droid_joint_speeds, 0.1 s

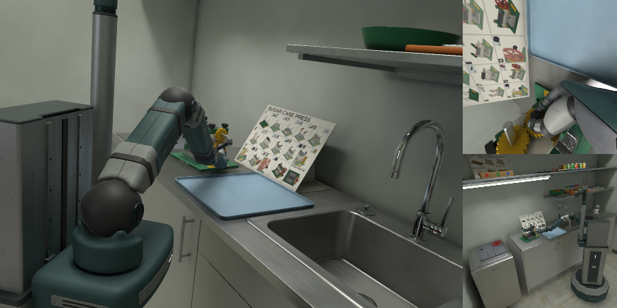R joints -85 53 77 -22 160, 130 821 1002, -13 94 31, 31 33 -89, 8, tips 17 30 124, 15 63 125, 7 45 62. Torso joints 571. Base. Camera 367 -656 1371, -13 96 -25, 98 16 12

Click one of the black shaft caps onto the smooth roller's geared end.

[-0.03, 0.05, -0.06, 0.02, 0.01, 1.00, 0.000, 0.000, 0.000, 0.000, 0.000, 0.000, 0.000, 0.000, 0.000, 0.000, 0.000, 0.000, 0.00]
